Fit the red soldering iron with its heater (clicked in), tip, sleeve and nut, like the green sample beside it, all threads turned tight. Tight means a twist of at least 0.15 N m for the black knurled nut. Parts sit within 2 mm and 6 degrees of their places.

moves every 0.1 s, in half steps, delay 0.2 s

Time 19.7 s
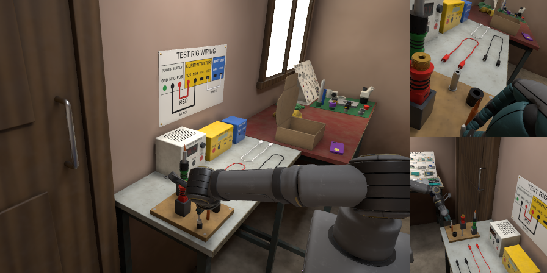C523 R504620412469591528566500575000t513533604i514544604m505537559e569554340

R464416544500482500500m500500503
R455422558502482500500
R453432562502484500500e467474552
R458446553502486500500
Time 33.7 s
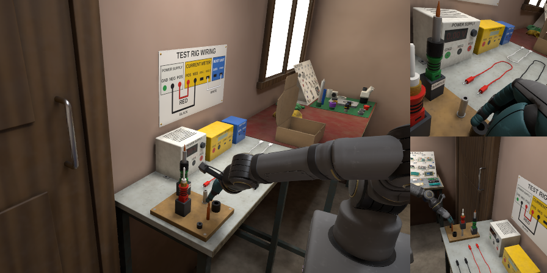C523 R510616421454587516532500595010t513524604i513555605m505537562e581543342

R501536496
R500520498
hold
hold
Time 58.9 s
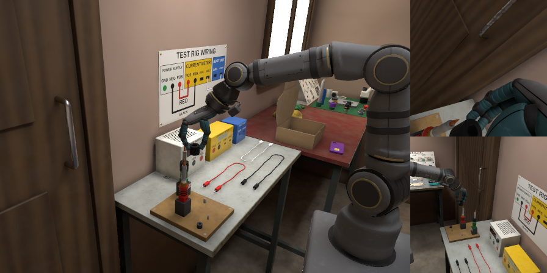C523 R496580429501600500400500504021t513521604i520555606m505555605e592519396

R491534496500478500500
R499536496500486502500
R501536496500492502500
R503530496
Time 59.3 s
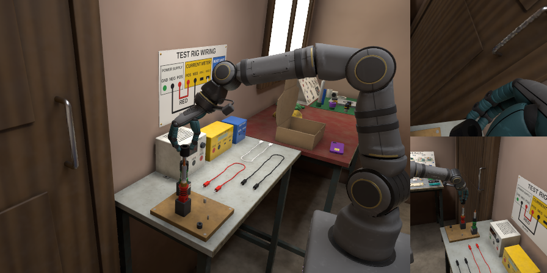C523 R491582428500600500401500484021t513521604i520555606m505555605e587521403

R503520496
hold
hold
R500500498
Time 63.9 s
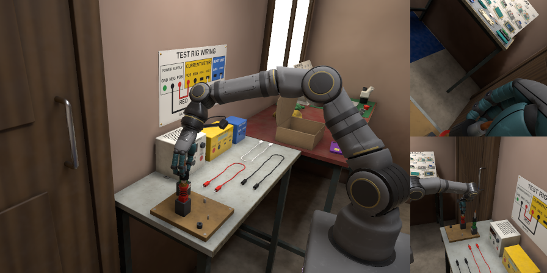C523 R491600428500600500453500412022t513521605i520555605m505555606e574536424

R502506498500456498500
R502508498502456498500
R501508496502456500500
R503508496500456500500
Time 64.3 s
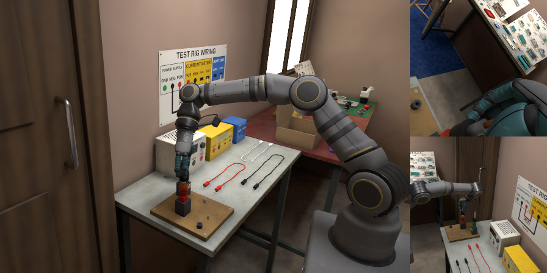C523 R491601428500600500479500402022t513521605i520555605m505555606e568543427

R503506496500456500500
R503506496500456500500
R501506496500458500500
R503506496500460500500
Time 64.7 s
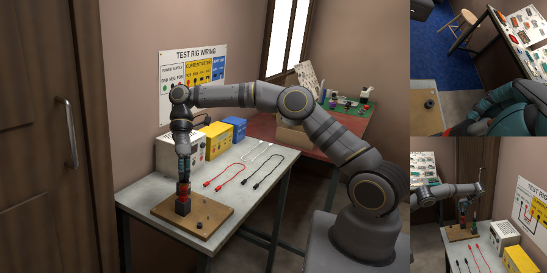C523 R491602428500600500507500400022t513521605i520555605m505555606e561550427

R503506496502464500500
R503506496502470500500
R503504496502476500500
R503504496500482498500
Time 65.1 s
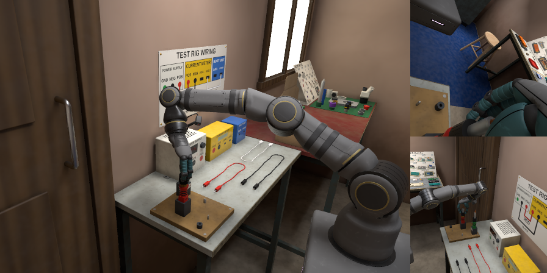C523 R491603428500600500531500405022t513521605i520555605m505555606e554557425

hold
hold
hold
hold
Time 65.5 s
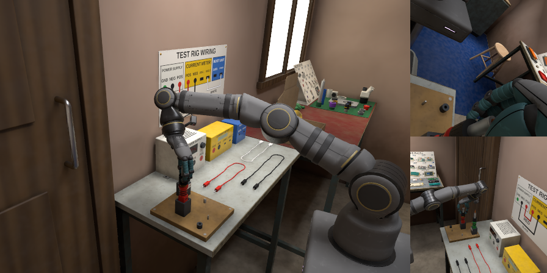C523 R491604428500600500540500409022t513521605i520555605m505555606e551561422

hold
R505502495
hold
R505502495
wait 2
R503502496500514500500t499506498m500497498
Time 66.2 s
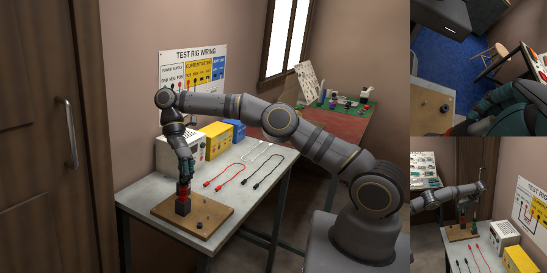C523 R491604428500600500540500408021t513521605i520555605m505555606e551560422

R503502496502534500500t500507498i499496499
R502502498502562502500t500509498i499495499m500496499
R502502498500584502500
R502500498500604502500
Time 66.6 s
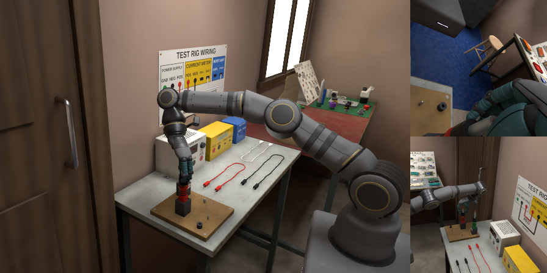C523 R491604428500600501529500404021t512521604i520555605m505554605e553558424

R503500496500618500500
R503502496500626500500e593412485
R502502498500628502500
R502502498500628502500
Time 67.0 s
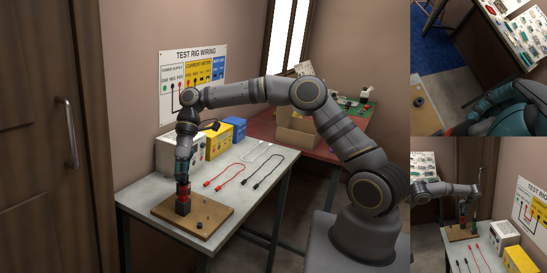C523 R491604428500600501465501406021t511521604i520554605m505554605e568543427

R502502498500628502500t503509498
R504502499500628500500
R504504499500624500500
R504502499502612500500
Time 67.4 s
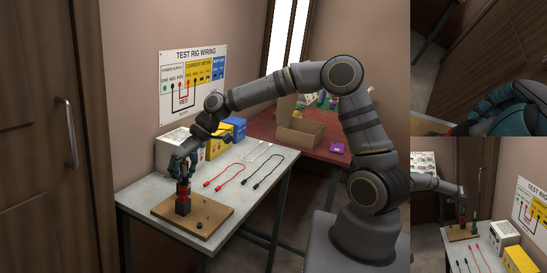C523 R491604428500600500408500460020t511521604i520554605m505554605e581528417

R503502496502596500500
R503502496502586500500
R501502494500582500500
R501502494500584500500
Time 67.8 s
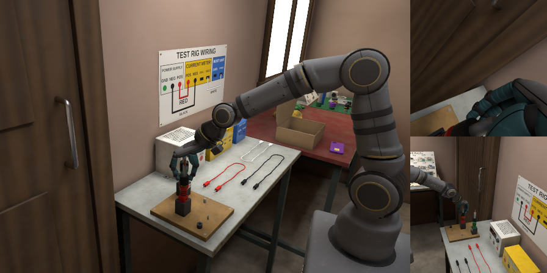C523 R491604428501600500403501526020t513522604i520555605m505555605e584522401

R501502496502586500500t502507499i499494498m500495498
R500502498504600501500
R500502498504614499500
R500502498504624499500
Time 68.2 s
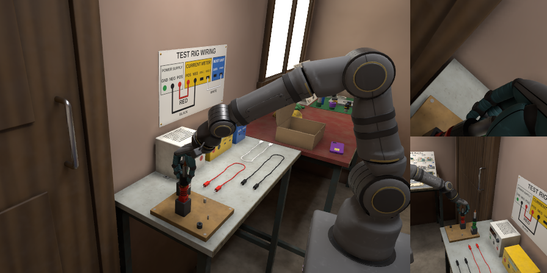C523 R491604428500600499430501571020t513522604i520555605m505554605e581522393

R501502496502628498500
R501502496502628500500
R501502494502628500500
R501502496502628498500
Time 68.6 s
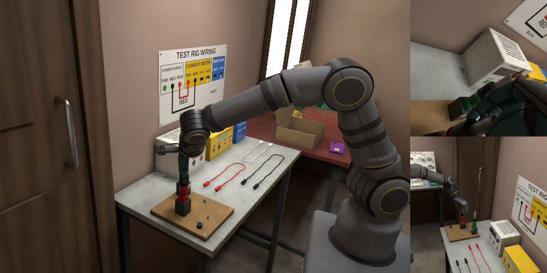C523 R491604428500600499498501600021t513521604i520554605m505554605e569527388

R501502496500624498500
R501502494500604498500
R501502494500578498500
R501502494500546498500
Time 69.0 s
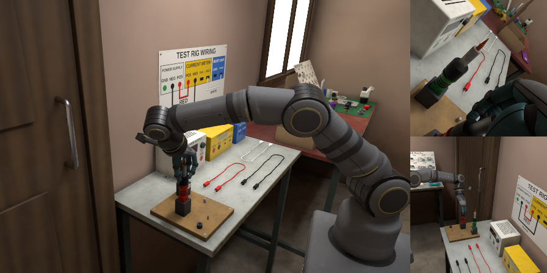C523 R491605428499600500570500572021t513521605i520554605m505554605e552541388

hold
hold
hold
R501502496500496500500t501507498i499496499m500497499
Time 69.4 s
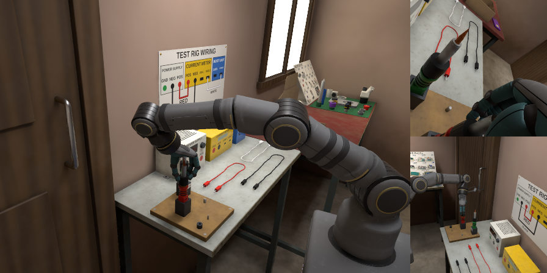C523 R491605428500600500586500550021t513521605i520554605m505554605e546550392

R501502496500488500500t500503500i500499500m500499500
R501500496500466500500t500499500i500501500m500501500
R501500496500440500500t500499500i500501500m500501500
R501500496500408500500t500498500i500502500m500502500
R503500496502386500500t500498500i500502500m500503500
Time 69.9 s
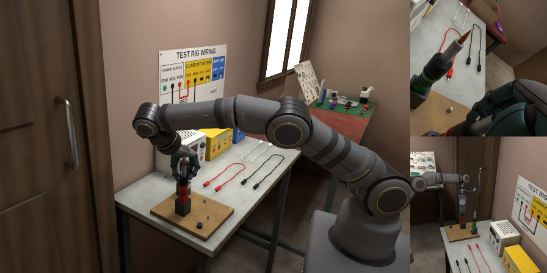C523 R491605428500600500582500557022t513520605i520555605m505554605e547548391

R503498496502372500500t500497500i500502500m500503500
R503498495500370500500t500499500i500502500
R501498496500368500500i500502500m500502500
R501500496500370500500t500501500i500502500m500502500
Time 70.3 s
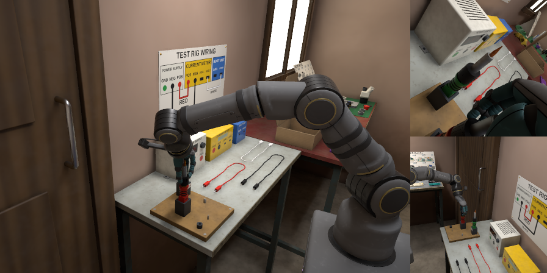C523 R491605428500600500532500595027t513518605i520557605m505557605e559534386

R501498496500372500500
R501500494500378500500t499501500
R502498498500390502500
R502498500500406502500
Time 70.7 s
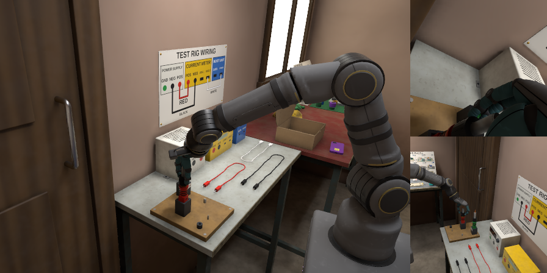C523 R491605428501600500452501588029t513518605i520560605m505560605e575524389

R500496502500416502500
R500498500500420502500
R498498500500416502500e508510571
R498498500498414502500
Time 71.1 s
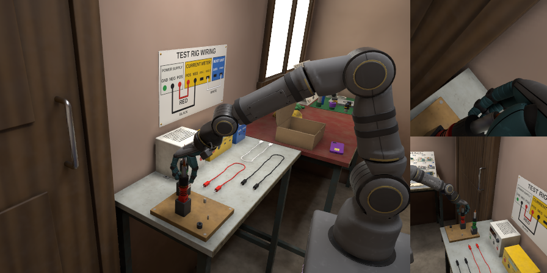C523 R492605428501600500409501542029t513518605i520560605m505560605e582521396

R498496500498404502500
R498494498496390501500
R498494498496376501500
R498496498496370501500
